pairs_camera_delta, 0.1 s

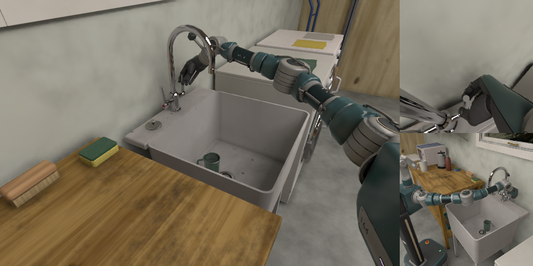R -79 -231 1056, -53 83 18, -31 -39 87, 21, tips 14 27 124, 21 60 124, 4 67 125, -13 57 120, -27 61 110. Camera 812, -2 -82 -57

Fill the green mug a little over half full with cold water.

position x=-2 y=+0 z=-1 rotation rx=-0.1 ry=-0.1 rz=-0.1 grip=+14 thumb thumb_x=+0 thumb_y=-5 thumb_z=+1 index index_x=+0 index_y=+12 index_z=+0 middle middle_x=+0 middle_y=+4 middle_z=+1 ring ring_x=+1 ring_y=+12 ring_z=+1 little little_x=+0 little_y=+10 little_z=+0
